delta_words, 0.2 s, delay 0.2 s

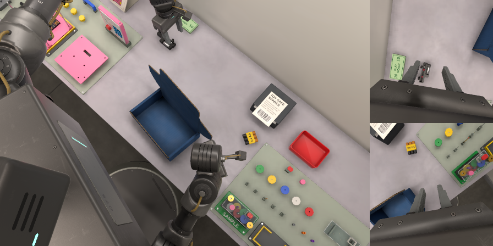R 95 1044 151, 22 97 8, 32 1 -95, 30. L -49 1086 633, 17 97 -15, -66 0 -75, 56. Base. Camera 1222, -1 97 26, 100 1 0

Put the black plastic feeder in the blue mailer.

R right 1 tipaway 0 L left 52 down 48 away 52 tipaway 0 B500500500
